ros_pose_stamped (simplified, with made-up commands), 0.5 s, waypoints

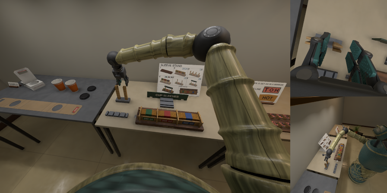R 780 245 1012, 33 -1 -94, -3 -100 0, 48. Base. Camera 134 8 1443, 75 7 -66, 9 -100 0
pose: {position: {x: 0.7803, y: 0.2446, z: 1.0122}, orientation: {x: 0.986, y: -0.015, z: 0.168, w: 0.002}}
gripper: {position: 0.0478}
base: {forward: 0.0000, left: 0.0000, turn_left: 0.000}

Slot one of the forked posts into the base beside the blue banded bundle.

pose: {position: {x: 0.7834, y: 0.2439, z: 0.9288}, orientation: {x: 0.986, y: -0.020, z: 0.165, w: 0.003}}
